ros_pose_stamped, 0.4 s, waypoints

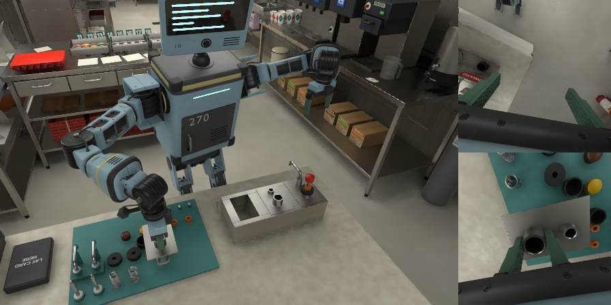R 502 -408 138, 1 0 -100, -97 22 -1, 36. L 342 382 297, 0 0 -100, 0 100 0, 110. Base. Camera 1089 -547 906, -67 44 -60, 54 84 2
right_pose: {position: {x: 0.5020, y: -0.4082, z: 0.1379}, orientation: {x: -0.623, y: 0.782, z: -0.003, w: 0.002}}
right_gripper: {position: 0.0358}
left_pose: {position: {x: 0.3417, y: 0.3824, z: 0.2974}, orientation: {x: 0.001, y: -1.000, z: 0.000, w: 0.001}}
left_gripper: {position: 0.1100}
base: {forward: 0.0000, left: 0.0000, turn_left: 0.000}

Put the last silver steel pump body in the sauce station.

right_pose: {position: {x: 0.5098, y: -0.2601, z: 0.2087}, orientation: {x: -0.624, y: 0.782, z: -0.001, w: 0.001}}
right_gripper: {position: 0.0003}
left_pose: {position: {x: 0.3416, y: 0.3834, z: 0.2964}, orientation: {x: 0.001, y: -1.000, z: 0.000, w: 0.001}}
base: {forward: -0.0001, left: 0.0000, turn_left: 0.000}
